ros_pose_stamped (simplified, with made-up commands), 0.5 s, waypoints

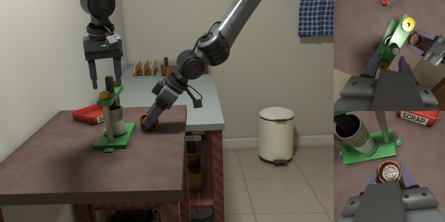R 308 -190 883, 64 -3 -76, -4 -100 0, 54. L 402 -104 1026, 5 -17 -98, -96 -28 0, 53. Base. Camera 197 819 1231, 5 -95 -31, -100 -3 -7
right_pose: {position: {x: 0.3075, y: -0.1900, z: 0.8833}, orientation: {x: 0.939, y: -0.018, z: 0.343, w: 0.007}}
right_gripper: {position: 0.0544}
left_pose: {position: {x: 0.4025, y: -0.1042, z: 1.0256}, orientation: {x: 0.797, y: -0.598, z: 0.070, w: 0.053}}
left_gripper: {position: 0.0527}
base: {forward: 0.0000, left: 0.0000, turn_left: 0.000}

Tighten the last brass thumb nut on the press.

right_pose: {position: {x: 0.3077, y: -0.1905, z: 0.8833}, orientation: {x: 0.939, y: -0.018, z: 0.343, w: 0.007}}
right_gripper: {position: 0.0484}
left_pose: {position: {x: 0.4034, y: -0.0702, z: 1.0113}, orientation: {x: 0.821, y: -0.564, z: 0.074, w: 0.050}}
base: {forward: -0.0001, left: -0.0003, turn_left: 0.000}
